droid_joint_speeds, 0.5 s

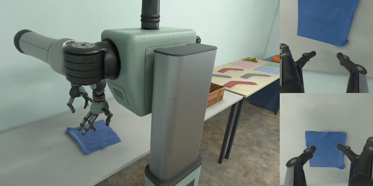R joints 93 -8 -110 111 -70 -4 117, 307 90 136, 0 1 -100, -2 100 1, 57, tips 0 -38 145, 23 103 129, 0 37 147, -23 103 129. L joints 96 18 -118 87 -65 7 75, 558 102 133, 0 0 -100, -11 99 0, 57, tips 0 38 145, 23 -100 131, 0 -37 147, -23 -103 129. Torso joints 802. Base. Camera -447 450 684, 71 -58 -41, -63 -78 2

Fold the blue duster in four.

[-0.26, -0.12, -0.21, -0.35, 0.16, -0.16, -0.01, 0.54, 0.000, 0.000, 0.000, 0.000, 0.000, 0.000, 0.000, 0.000, 0.000, 0.000, 0.000, 0.000, -0.18, -0.12, -0.18, -0.18, 0.26, -0.03, -0.39, 0.54, 0.000, 0.000, 0.000, 0.000, 0.000, 0.000, 0.000, 0.000, 0.000, 0.000, 0.000, 0.000, 0.001, 0.000, 0.000, 0.000]
